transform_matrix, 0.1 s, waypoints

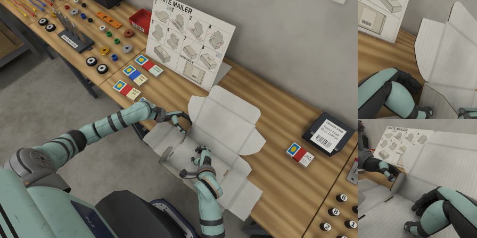R 430 47 868, -3 58 -81, 98 20 10, 23, tips 13 21 105, 18 57 106, 4 57 105. L 493 142 884, -5 -95 -31, -94 -6 34, 38, tips 13 -14 104, 18 -65 105, 3 -64 105. Base. Camera 238 -137 1678, 29 38 -88, 69 -72 -8
right matrix: -0.219 0.975 -0.029 0.430 0.791 0.195 0.579 0.047 0.571 0.104 -0.815 0.868; gripper: 0.023; thumb: 0.013 0.021 0.105; index: 0.018 0.057 0.106; middle: 0.004 0.057 0.105
left matrix: 0.337 -0.940 -0.048 0.493 -0.305 -0.061 -0.950 0.142 0.891 0.335 -0.307 0.884; gripper: 0.038; thumb: 0.013 -0.014 0.104; index: 0.018 -0.065 0.105; middle: 0.003 -0.064 0.105
base: 0.000 0.000 0.000

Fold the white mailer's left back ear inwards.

right matrix: -0.207 0.977 -0.046 0.429 0.795 0.196 0.574 0.046 0.570 0.082 -0.817 0.856; gripper: 0.025; thumb: 0.013 0.021 0.104; middle: 0.001 0.062 0.108
left matrix: 0.326 -0.944 -0.048 0.497 -0.307 -0.057 -0.950 0.123 0.894 0.324 -0.308 0.882; gripper: 0.039; thumb: 0.013 -0.012 0.104; index: 0.018 -0.064 0.105; middle: 0.003 -0.065 0.105
